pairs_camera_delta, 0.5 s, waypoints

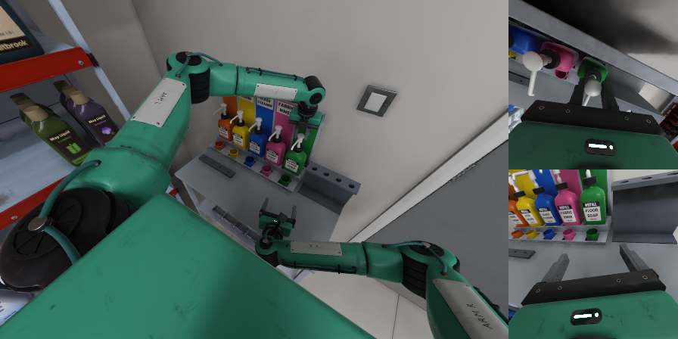R 103 142 698, 29 -51 81, 95 23 -20, 100. L 198 -143 748, 6 53 85, 93 28 -24, 30. Base. Camera 732, 0 -65 -76

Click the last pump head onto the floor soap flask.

R: position x=+0 y=+0 z=+0 | L: position x=+0 y=+15 z=+15 rotation rx=-0.4 ry=+0.0 rz=-0.1 grip=-9 | base forward=+0 left=+0 turn_left=+0.0
